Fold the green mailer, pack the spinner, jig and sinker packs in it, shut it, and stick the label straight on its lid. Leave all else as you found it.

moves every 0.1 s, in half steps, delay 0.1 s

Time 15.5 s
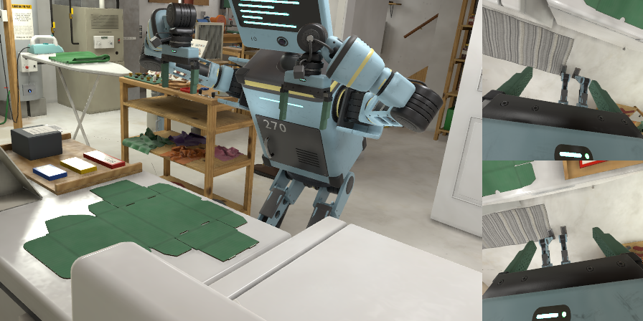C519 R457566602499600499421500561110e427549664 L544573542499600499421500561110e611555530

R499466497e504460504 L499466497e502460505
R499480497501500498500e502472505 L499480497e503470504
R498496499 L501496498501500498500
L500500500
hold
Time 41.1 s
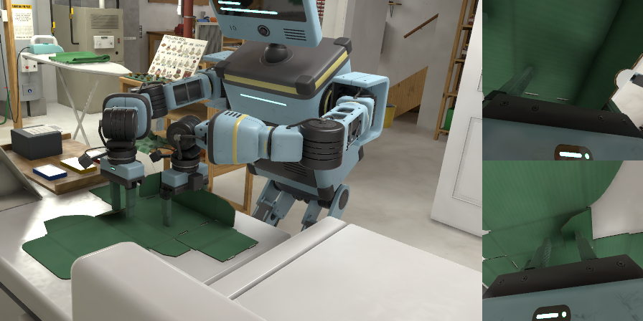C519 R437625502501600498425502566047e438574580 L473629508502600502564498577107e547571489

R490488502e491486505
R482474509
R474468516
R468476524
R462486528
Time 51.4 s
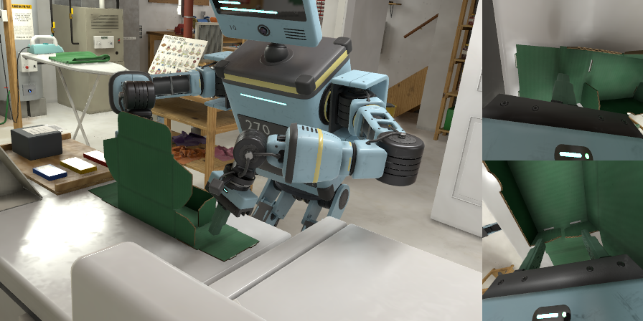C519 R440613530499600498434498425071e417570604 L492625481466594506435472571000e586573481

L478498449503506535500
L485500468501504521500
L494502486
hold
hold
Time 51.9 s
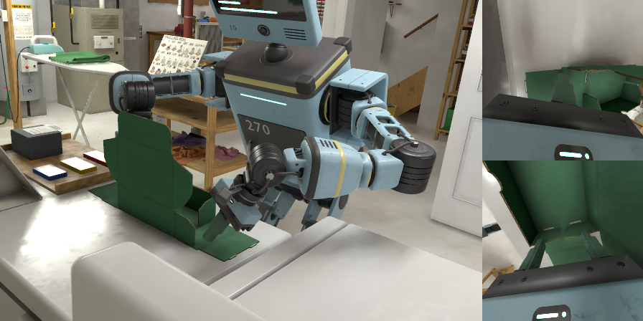C519 R440613530499600498434498425071e417570604 L489624473449585509445459573000e593577482

hold
hold
L496506498
L495506497
L495506497
L496504498
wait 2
L484502479504504515500
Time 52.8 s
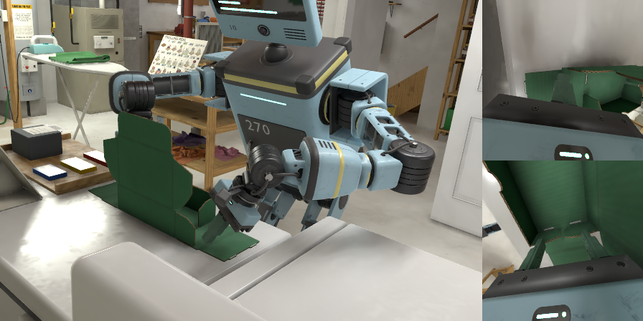C519 R440613530499600498434498425071e417570604 L489625473449585509445460573000e593578482

L470502461505508531500
L462504459505508536500
L455504473505508536500e493530505
L448504501503508535500
L454504526501504530500
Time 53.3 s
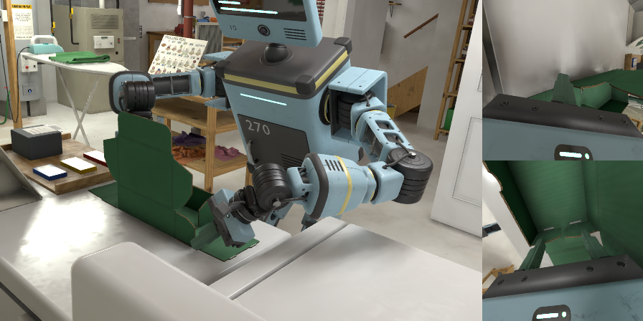C519 R440613530499600498434498425071e416570604 L482625467431570515461445574000e593584483

L486504542492498516500
L517502546482492505500
L525502548480488495500
L516504553485486486500
L499504555489484477500
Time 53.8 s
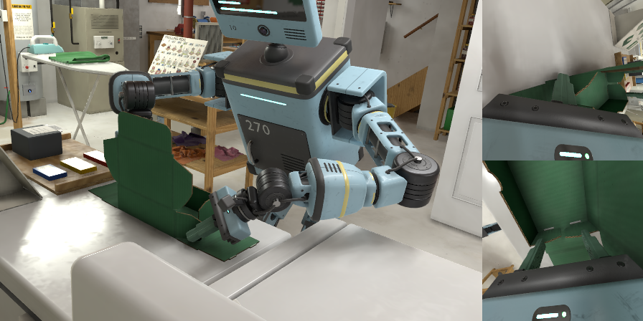C519 R440613530499600498434498425071e417570603 L480626477422563507466449579000e598585484

L484506555494482472500
L470506548495482471500
L459506538495484471500
L454506526495486469500
L453508515496486467500
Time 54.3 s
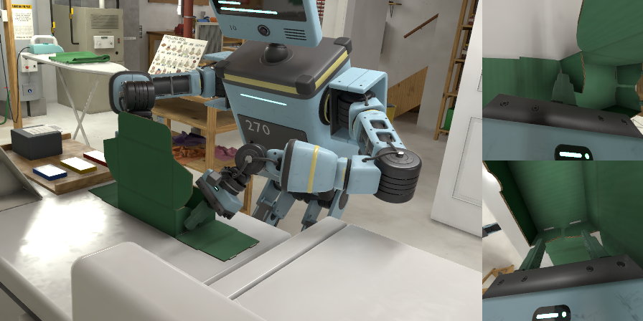C519 R440613530499600498434498425071e417570603 L476626491439579490444466575000e585583482

L456508503499488466500e397472509
L462506497501490467500
L476504495502494479500
L494502499
L521502497497498496500
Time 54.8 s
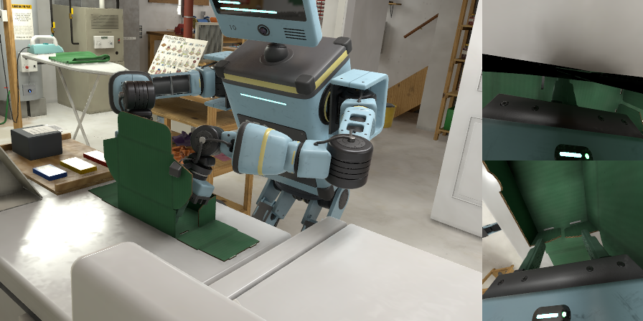C519 R440613530499600498434498425071e417570603 L466627493464592484429485569000e561577484

L542502496496498496500
L552504485498498495500
L551504474501498494500
L541504462502498492500
L532504458505500489500
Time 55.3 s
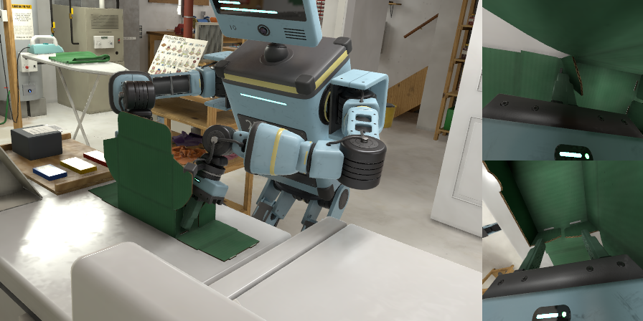C519 R440613530499600498434498425071e417570604 L477627490468593482428489568000e569577482

L544500461512504484500e528484494
L562494468520508478540
L572492471521510475540
L571494473521510475540
L563500476520508477540
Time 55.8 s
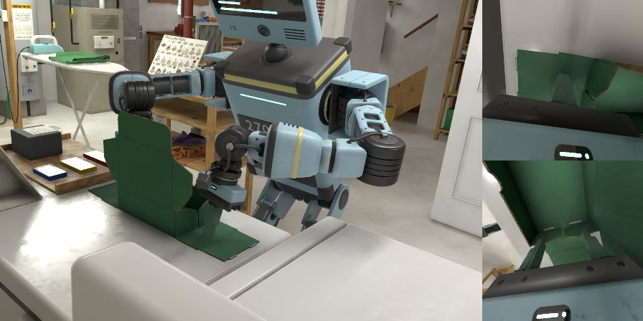C519 R440613530499600498434498425071e417570603 L491626481483598494429492570000e578574481

L550506480516508481540
L529508487510504489540
L510506494503502495540
L499512497501500498538
L496518498
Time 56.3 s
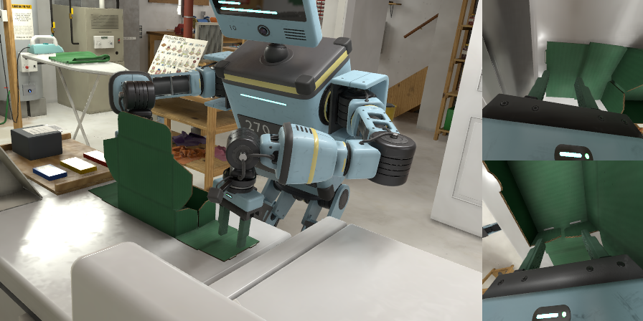C519 R440613530499600498434498425071e417570603 L503626477496600507432493573057e582573481

L496524498
L496522498
L497514496
hold
L497512496500500500500
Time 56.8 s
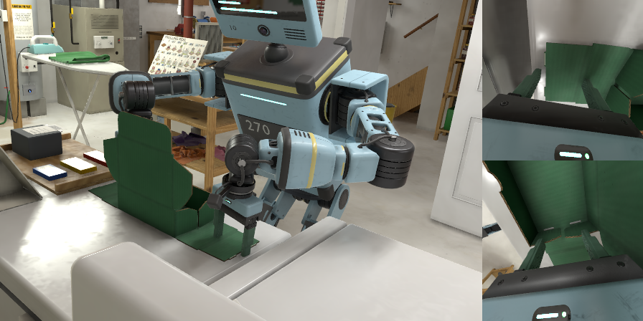C519 R440613530499600498434498425071e417570603 L503629477496600506432493573080e581575481

hold
hold
L500508504502498501500
L504506511502496501478
L504506511e507496499
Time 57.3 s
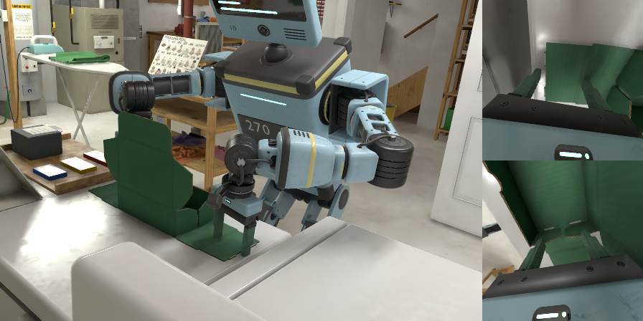C519 R440613530500600498434498425071e417570603 L503630478497600505431494572080e581575481

hold
hold
hold
L494504504
L492504507503502504500
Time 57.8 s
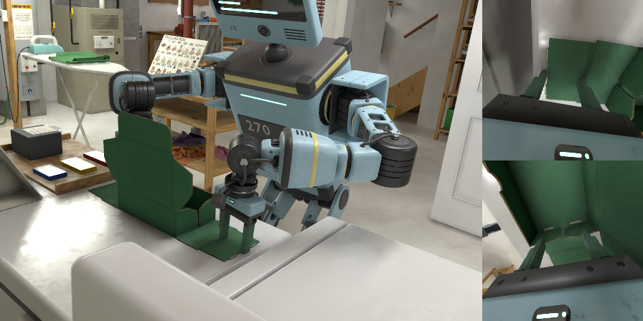C519 R440613530499600498434498425071e416570603 L504630478497600505430494571059e583574481

L489502508499504515500
L487498509495506529500
L486496511496506536500
L487494509499508538500
L488492510504510538500
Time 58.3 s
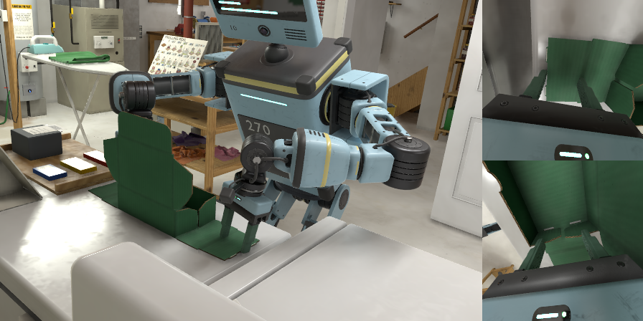C519 R440613530499600498434498425071e417570603 L504629479482598500433487573060e591575481

L489492508508510538500
L487492509511506537500
L485492508514502536500
L483492507515490528500
L479494505515480519500
